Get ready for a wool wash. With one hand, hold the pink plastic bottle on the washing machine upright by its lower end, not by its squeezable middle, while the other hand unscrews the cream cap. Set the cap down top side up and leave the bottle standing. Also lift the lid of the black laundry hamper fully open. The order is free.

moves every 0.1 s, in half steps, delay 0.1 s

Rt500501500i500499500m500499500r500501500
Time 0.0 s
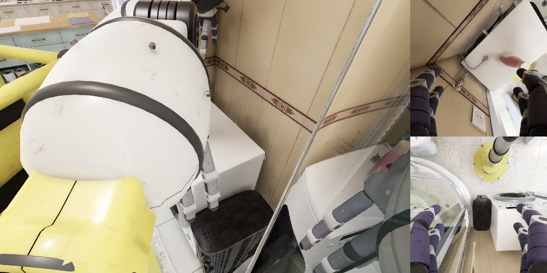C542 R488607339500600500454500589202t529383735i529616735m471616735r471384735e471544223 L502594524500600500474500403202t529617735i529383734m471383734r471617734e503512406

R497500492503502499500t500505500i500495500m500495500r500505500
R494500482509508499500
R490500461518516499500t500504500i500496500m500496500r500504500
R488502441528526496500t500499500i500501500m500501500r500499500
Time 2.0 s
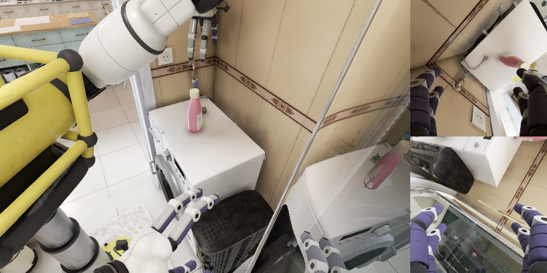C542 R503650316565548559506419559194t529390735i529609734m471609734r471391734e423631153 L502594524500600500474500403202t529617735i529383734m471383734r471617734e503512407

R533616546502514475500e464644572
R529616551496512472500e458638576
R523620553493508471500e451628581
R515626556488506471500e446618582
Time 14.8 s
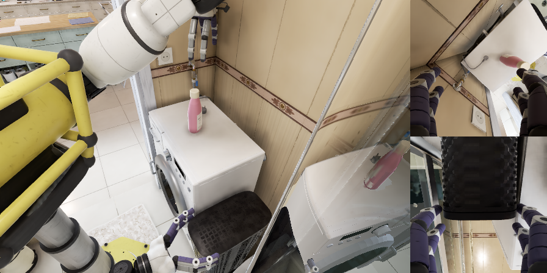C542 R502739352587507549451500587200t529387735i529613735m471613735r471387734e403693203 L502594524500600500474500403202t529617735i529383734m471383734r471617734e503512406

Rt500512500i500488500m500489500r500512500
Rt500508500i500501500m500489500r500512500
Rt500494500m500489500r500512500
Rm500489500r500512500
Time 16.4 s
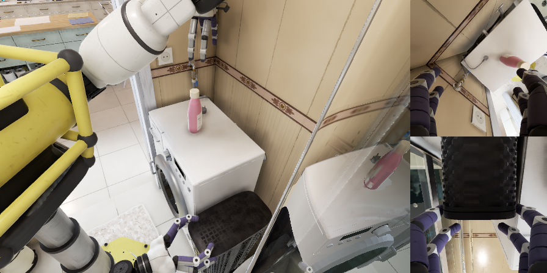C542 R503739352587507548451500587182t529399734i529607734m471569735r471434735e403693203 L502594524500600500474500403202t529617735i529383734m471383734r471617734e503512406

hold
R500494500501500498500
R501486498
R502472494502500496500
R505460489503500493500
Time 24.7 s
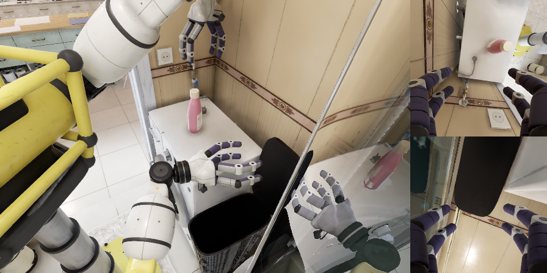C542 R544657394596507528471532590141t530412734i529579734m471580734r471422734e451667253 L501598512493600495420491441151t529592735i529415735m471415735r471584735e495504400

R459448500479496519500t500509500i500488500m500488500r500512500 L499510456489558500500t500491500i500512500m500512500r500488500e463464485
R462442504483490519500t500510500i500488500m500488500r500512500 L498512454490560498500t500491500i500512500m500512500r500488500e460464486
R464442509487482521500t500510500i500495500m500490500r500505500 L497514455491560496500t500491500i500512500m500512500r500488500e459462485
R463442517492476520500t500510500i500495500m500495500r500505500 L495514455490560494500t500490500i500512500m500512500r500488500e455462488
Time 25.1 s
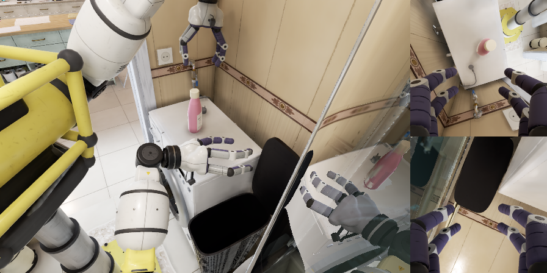C542 R535647395592524531462541583115t530424734i529564734m471566734r471436734e456660255 L500601502491599492402489484126t529581735i529430735m471430735r471571735e487496396

R457454530498470521500t500511500i500497500m500496500 L495514455490558492500t500490500i500512500m500512500r500488500e452460491
R449470544504462521500t500500501i500499500m500499500r500501500 L495518455490556492500t500490500i500512500m500512500r500488500e449460492
R439486559510456522500t500507500i500486499m500486499r500514499 L495518455491556490500t500489500i500512500m500512500r500488500e448460495
R431506573515452521500i500499500m500499500r500501500 L496518457491552490500t500489500i500512500m500512500r500488500e450464496
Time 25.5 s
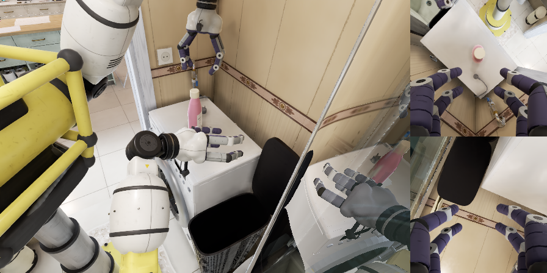C542 R524640403577538552437534570104t530432735i529562734m471561735r471439734e461653251 L499605492492599489404495529099t529569735i529444735m471444735r471556735e477488393

R427524582516454520500t500505499 L496516464493546491500t500488500i500510500m500510500r500489500e452468500
R429536583516456518500t500503500 L496516468495538491500t500488500i500505500m500505500r500495500
R430548584517458516500 L496516472496534490500t500488500i500504500m500504500r500496500
R435552577516462513500 L497512475497528492500t500493500i500501500m500501500r500499500
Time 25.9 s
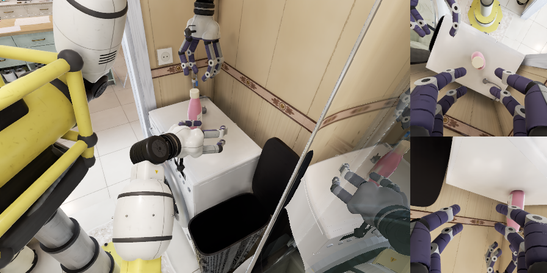C542 R507646422551540576414517548096t530439734i529560734m471560734r471440734e461655248 L498609484495599487420503560074t529554735i529454735m471454735r471546735e467481392

R435556577516464513500 L496510479497524492500t500493498i500514497m500514497r500486497
R441556575514468514500 L497512481499520493500t500495500i500501500m500501500r500499500e489494495
R450550563511472511500 L497510486498516495500t500489498i500513497m500513497r500487497e503504488
R460540548510478508500 L498508488497512497500t500498501i500494501m500494501r500506501e507508488
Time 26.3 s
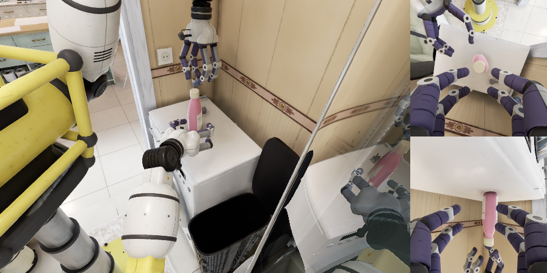C542 R492657440528536589404505528095t530440735i529560734m471560734r471440734e459657250 L498611479498599487433508574058t529545734i529461734m471461734r471539734e461478391

R474528530506486507500 L499504493499508497500e504504495
R483518519503492503500 L499502497498504499500
R492506508502496501500 L499500497498502499500
hold
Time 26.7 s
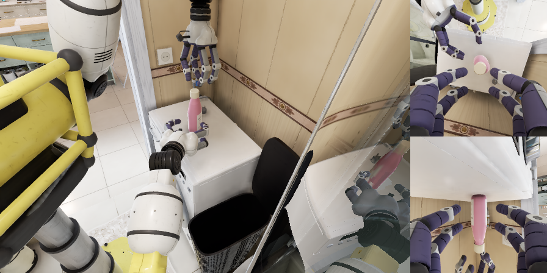C542 R486663446518533593402500519095t530440735i529560734m471560734r471440734e460655252 L497612478498599486437510577061t529543735i529457734m471457734r471543734e462479390

hold
hold
R504502512 L500506500
R506504526 L502516501
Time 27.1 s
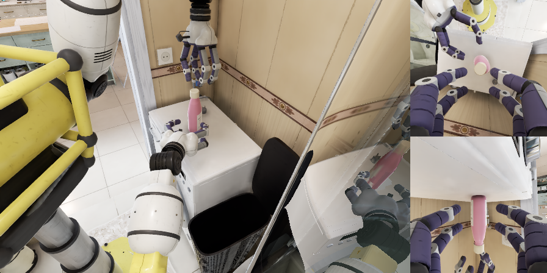C542 R487663446518533593402500519095t530440735i529560734m471560734r471440734e460655252 L497612478499599486437510577061t529543735i529457734m471457734r471543734e462478390

R509506547e503494545 L501530503
R513510562e501492559 L501540503
R515512569500500500500e499490569 L500544500
R513510568500500500500e496490568 L500542500
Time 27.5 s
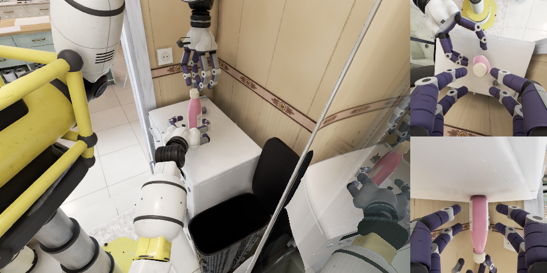C542 R489665457517533593402500518095t530440735i529560734m471560734r471440734e461653261 L498619478498599485437510577061t529543735i529457734m471457734r471543734e465480392

R510508558e494492560 L501536498
R509506547 L500528500
R507506531 L500520500
R504502517e501490518 L500512500
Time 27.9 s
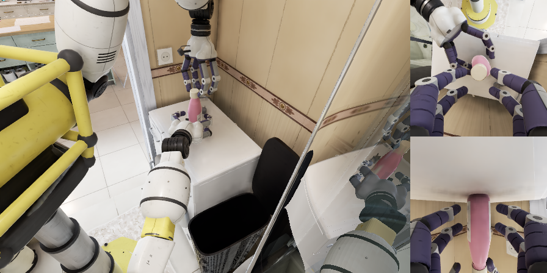C542 R491666469516533593402500518095t530440735i529560734m471560734r471440734e461649274 L498627478498599485437510577061t529544735i529457734m471457734r471543734e468481395

R500500506e504490506
Re501496503
R500502500
hold
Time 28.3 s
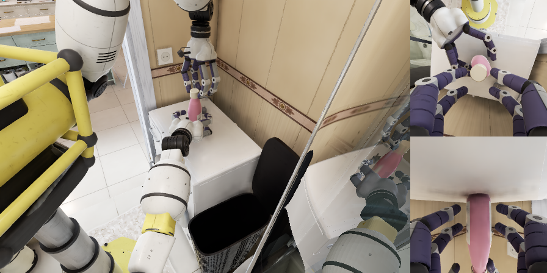C542 R491667471517533593402500518095t530440735i529560734m471560734r471440734e461648276 L498628478499599485437510577061t529544735i529457734m471457734r471543734e469481395

Rt500516500i500487500
Rt500513504i500493503
Rt500513504i500493503
Rt500515502i500492503
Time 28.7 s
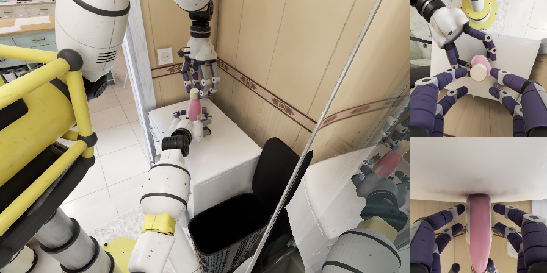C542 R492667471517533593402500518075t530452737i529553736m471560734r471440734e461648276 L498628478499599486437510577061t529544735i529457734m471457734r471543734e469481395

Rt500520499i500491502
Rt500521498i500489501
Rt500522497i500488500
Rt500524495
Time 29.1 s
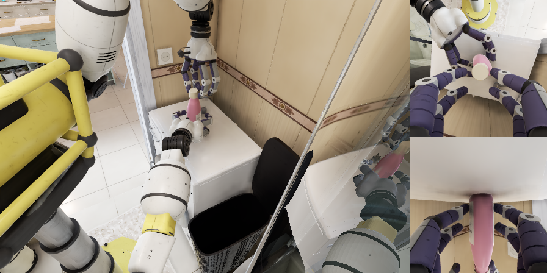C542 R492667470517533593402500518060t530465739i529551739m471560734r471440734e461648276 L498628478499599486437510577061t529544735i529457734m471457734r471543734e469481395

Rt499524494i500484498
Ri500481498
Rt499518495i500478497
hold
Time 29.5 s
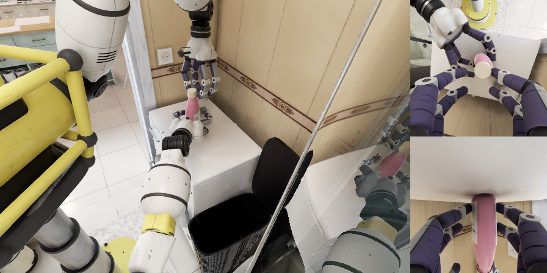C542 R492666470517533593402500518058t529472739i529556741m471560734r471440734e461647276 L498628478499599486437510577062t529544735i529457734m471457734r471543734e469481395

hold
L493502501i500505500m500505500r500495500
L485502505i500511500m500511500r500489500
L484502506i500511500m500511500r500489500
L488500504i500511500m500511500r500489500
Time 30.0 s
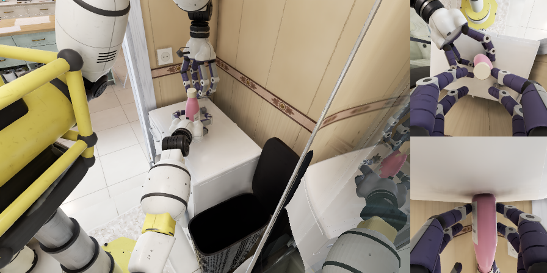C542 R492667471517533593402500518058t529472739i529556741m471560734r471440734e461648276 L496628479499599486437510577058t529544735i529461734m471461734r471539734e469481396

L493500501i500511500m500511500r500489500
Li500511500m500511500r500489500
Lt500499500i500498500m500511500r500489500
Lt500496499i500504498m500502499r500498499
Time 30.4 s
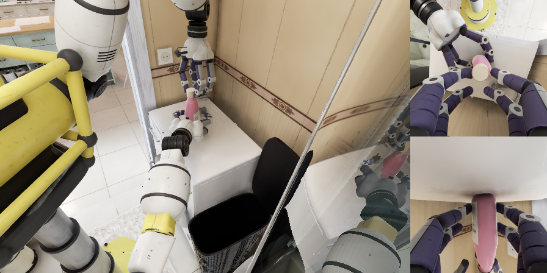C542 R492666471517533593402500518058t529472739i529556741m471560735r471440734e461648276 L495628479499599485437511577046t529544735i529472735m471474734r471526734e468480396

Lt500485496i500518493m500514493r500486493
Lt500474491i500536484m500528485r500472485
Lt500469488i500545478m500538479r500462479
Rm500516500 Lm500528485r500472485
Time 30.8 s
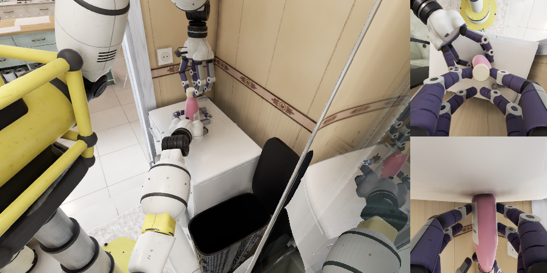C542 R491666471517533593402500518058t528472739i529556741m471561735r471440734e461648276 L495628479499599485437510577039t529539734i529474734m471489728r471511728e468481396

Rm500519500 Lt500468488i500546478m500529485r500471485
Rm500519500
Rm500507500
Rm500499500
